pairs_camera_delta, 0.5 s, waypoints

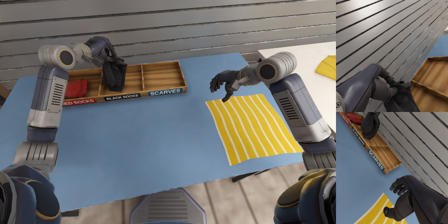R 213 -74 598, 0 57 82, -51 -71 49, 48, tips 15 15 124, 21 78 126, 4 78 125, -12 78 121, -28 81 109. L -240 -241 624, 17 11 98, -29 95 -6, 2, tips 16 -36 125, 21 -52 126, 9 -52 127, -13 -48 122, -27 -49 109. Base. Head 0 55. Camera 1377, 0 -57 -82

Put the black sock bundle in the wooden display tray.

R: position x=+0 y=+0 z=+0 rotation rx=+0.0 ry=-0.1 rz=+0.0 grip=+1 thumb thumb_x=+0 thumb_y=+1 thumb_z=+0 middle middle_x=+0 middle_y=+0 middle_z=+0 ring ring_x=+0 ring_y=+0 ring_z=+0 little little_x=+0 little_y=+0 little_z=+0 | L: position x=+28 y=-18 z=+102 rotation rx=+0.3 ry=-0.1 rz=+0.0 grip=-2 thumb thumb_x=+4 thumb_y=-38 thumb_z=-19 index index_x=-2 index_y=+21 index_z=-10 middle middle_x=-4 middle_y=+13 middle_z=-7 ring ring_x=+0 ring_y=+1 ring_z=+0 little little_x=+0 little_y=+0 little_z=+0 | base forward=+0 left=+0 turn_left=+0.0
